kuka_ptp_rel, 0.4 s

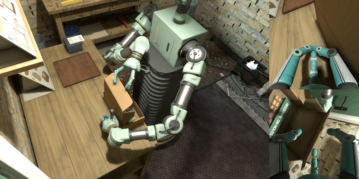R joints 53 -3 -60 138 84 -157 140, 414 112 1052, 69 46 -56, 64 -2 77, 81, tips 0 -48 147, 42 24 147, -42 24 146. L joints 52 36 -60 66 142 -86 44, 536 133 829, -10 -82 -56, -97 -3 23, 0, tips 0 6 146, 6 -5 147, -7 -5 147. Torso joints 360. Base. Camera 732 675 1860, -35 -50 -79, -87 49 7

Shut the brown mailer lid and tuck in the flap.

R: PTP_REL {A1 13.62, A2 2.21, A3 2.90, A4 -6.51, A5 18.45, A6 9.70, A7 9.04}
R: GRIP(80.4)
L: PTP_REL {A1 -0.01, A2 0.05, A3 0.02, A4 0.07, A5 0.01, A6 0.01, A7 0.01}
L: GRIP(0.3)
